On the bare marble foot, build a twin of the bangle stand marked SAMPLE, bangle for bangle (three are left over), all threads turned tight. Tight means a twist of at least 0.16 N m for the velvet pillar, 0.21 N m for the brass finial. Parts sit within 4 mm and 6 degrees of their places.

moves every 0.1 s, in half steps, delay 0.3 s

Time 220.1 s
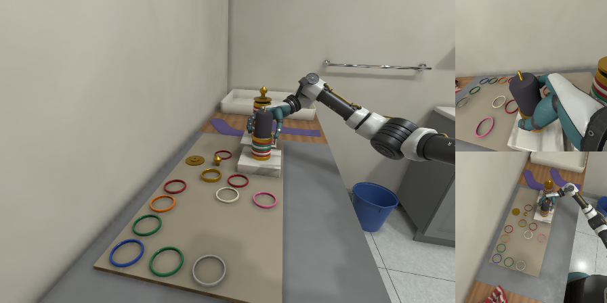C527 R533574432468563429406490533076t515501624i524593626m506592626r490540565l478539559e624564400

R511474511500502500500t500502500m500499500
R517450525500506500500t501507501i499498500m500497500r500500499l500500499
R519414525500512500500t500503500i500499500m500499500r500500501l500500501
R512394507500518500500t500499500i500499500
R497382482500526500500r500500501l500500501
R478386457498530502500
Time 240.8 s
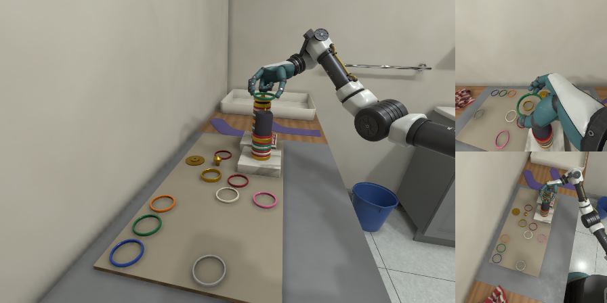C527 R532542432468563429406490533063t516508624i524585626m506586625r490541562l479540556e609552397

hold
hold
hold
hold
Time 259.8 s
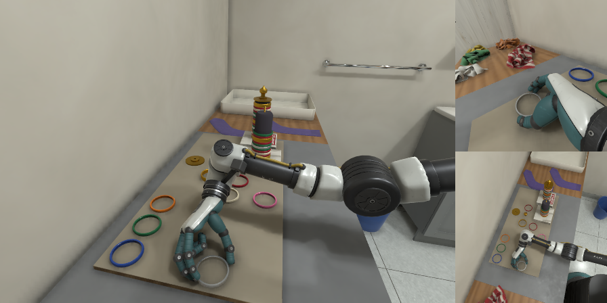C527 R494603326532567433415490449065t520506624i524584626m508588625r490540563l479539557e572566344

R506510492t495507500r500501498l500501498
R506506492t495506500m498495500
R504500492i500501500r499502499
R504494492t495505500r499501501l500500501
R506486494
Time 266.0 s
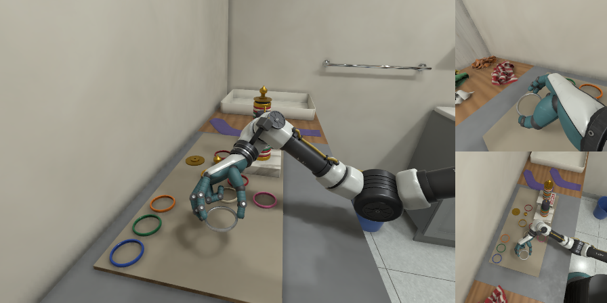C527 R499581343505563423402490485063t517507624i523584626m506586625r490541562l478540556e591583358

R529428607500516500500
R529428605500516500500
R531428605500516500500
R533428607498516500500
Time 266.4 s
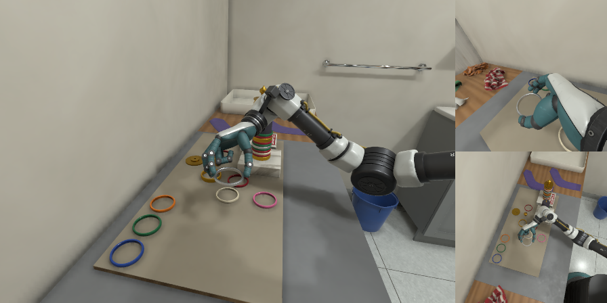C527 R504566366497563422401490496063t517507624i523584626m506586625r490541562l478540556e597572375

R535430606500516502500
R539432604500516502500
R543434602500516500500
R549436604500516500500
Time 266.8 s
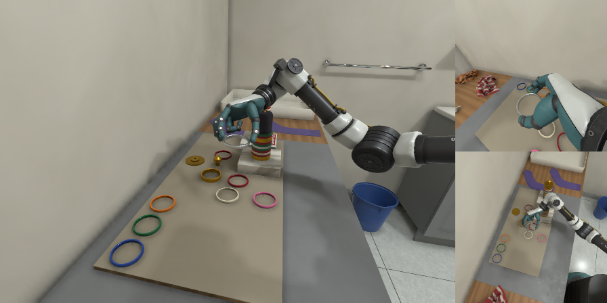C527 R508555384489563423401490505063t517507624i523584626m506586625r490541562l478540556e599564382

R553442604500516500500
R559448603500518500500
R565458603500518500500
R571476599502518500500
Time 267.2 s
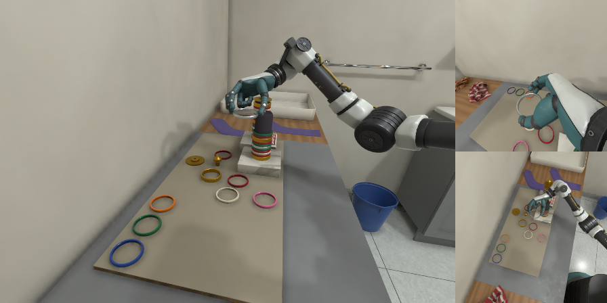C527 R517543407480562424402489517063t517507624i523584626m506586625r490541562l478540556e603550390

R572498591502518500500
R559526565502516500500
R542544540500514500500
R521538515
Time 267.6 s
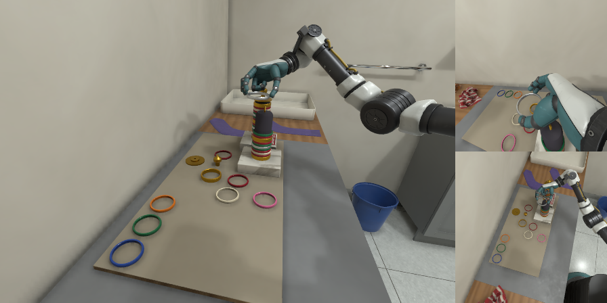C527 R528538426472563427405489528063t517507624i523584626m506586625r490541562l478540556e608541394

hold
hold
hold
hold
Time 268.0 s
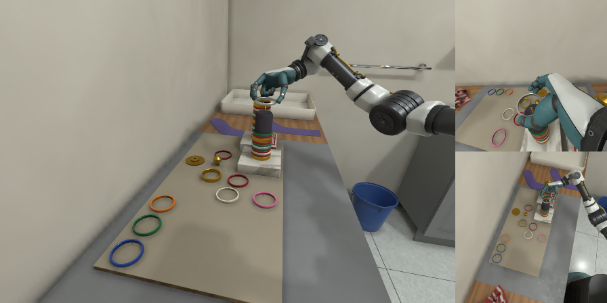C527 R533545433467563429406490534063t517507624i523584626m506586625r490541562l478540556e615544397

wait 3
R504496494
R504496492
hold
hold
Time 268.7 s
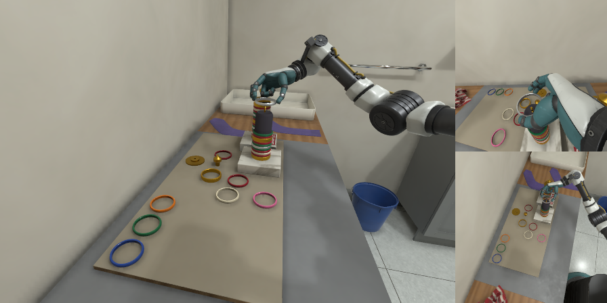C527 R533545433467563429406489534063t517507624i523584626m506586625r490541562l478540556e615544397

hold
R504514496
R506532496
R506540496
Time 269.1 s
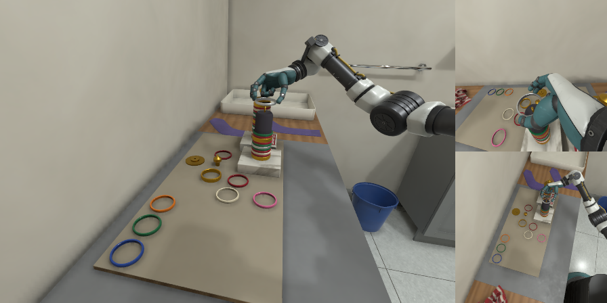C527 R533545432467563429406489534063t517507624i523584626m506586625r490541562l478540556e616545397

R504534496
R504528496
R502528496
R504532496
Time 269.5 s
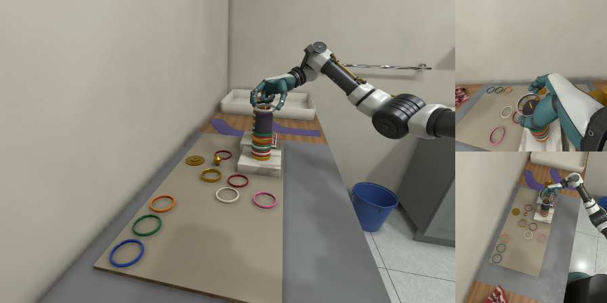C527 R533551432468563429406490534063t517507624i523584626m506586625r490541562l478540556e618547397

R502536496
R504546496t498502500m500497500l501500501
R504550496i500498500
R504544496t496501500i500496500r500499503l500499503
